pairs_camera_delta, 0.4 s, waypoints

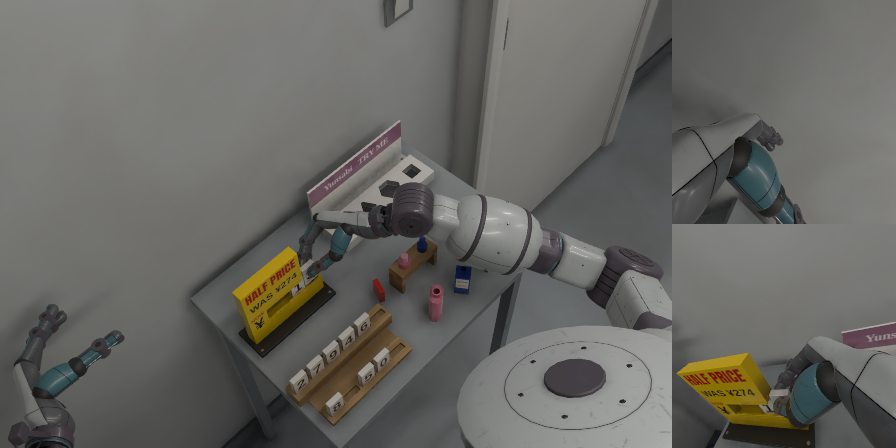R -54 86 1488, -52 82 24, -64 -56 52, 6, tips 24 45 153, 33 70 155, 6 72 154. L -401 164 1131, 46 -74 50, 84 19 -50, 119, tips 21 13 152, 30 -130 154, 6 -130 154. Camera 1346, -8 -59 -80

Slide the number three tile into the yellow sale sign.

R: position x=+0 y=-1 z=-1 rotation rx=+0.0 ry=+0.0 rz=+0.0 grip=-6 thumb thumb_x=+1 thumb_y=+29 thumb_z=-11 index index_x=-4 index_y=-22 index_z=-9 middle middle_x=+0 middle_y=-9 middle_z=-4 | L: position x=+0 y=+0 z=+0
